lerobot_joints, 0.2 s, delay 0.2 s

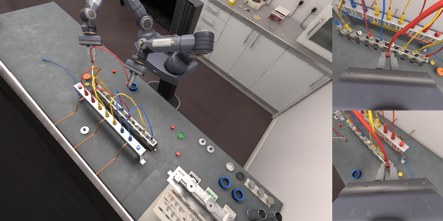R joints 24 26 33 101 3 30 -55, 549 -112 230, 43 57 -70, 79 -62 -2, 12. L joints 16 32 53 122 -98 67 107, 489 130 199, 68 19 -71, 28 -96 1, 11. Torso joints 520. Base. Camera 902 612 956, -49 -24 -84, -67 72 18
{"right_j1.pos": 23.6, "right_j2.pos": 25.8, "right_j3.pos": 33.2, "right_j4.pos": 100.6, "right_j5.pos": 3.2, "right_j6.pos": 30.0, "right_j7.pos": -55.4, "right_grip.pos": 11, "left_j1.pos": 15.7, "left_j2.pos": 32.4, "left_j3.pos": 53.3, "left_j4.pos": 121.6, "left_j5.pos": -97.8, "left_j6.pos": 66.7, "left_j7.pos": 107.3, "left_grip.pos": 10, "t1.pos": 520.3, "forward.pos": 0.0, "left.pos": 0.0, "turn_left.pos": 0.0}

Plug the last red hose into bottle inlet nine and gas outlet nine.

{"right_j1.pos": 14.8, "right_j2.pos": 37.9, "right_j3.pos": 27.1, "right_j4.pos": 83.2, "right_j5.pos": -2.3, "right_j6.pos": 33.3, "right_j7.pos": -50.8, "right_grip.pos": 0, "left_j1.pos": 13.8, "left_j2.pos": 37.4, "left_j3.pos": 49.7, "left_j4.pos": 117.1, "left_j5.pos": -101.3, "left_j6.pos": 67.6, "left_j7.pos": 107.9, "left_grip.pos": 0, "t1.pos": 520.3, "forward.pos": -0.1, "left.pos": -0.2, "turn_left.pos": 0.0}
